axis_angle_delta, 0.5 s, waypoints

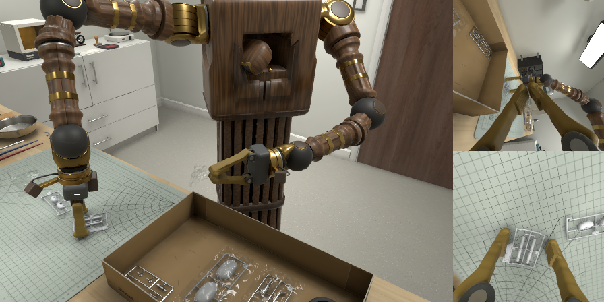R 416 -513 22, -1 -11 -99, -98 -20 3, 66. L 471 -196 151, 23 -97 1, 9 3 100, 1. Camera 1052 -271 538, -86 15 -49, 17 99 0

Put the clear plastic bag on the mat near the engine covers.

right position: 0.7 5.5 9.9; rotation: 0.99 0.04 -0.10 3.3; gripper: 7.9
left position: 0.0 0.0 0.0; gripper: 0.0
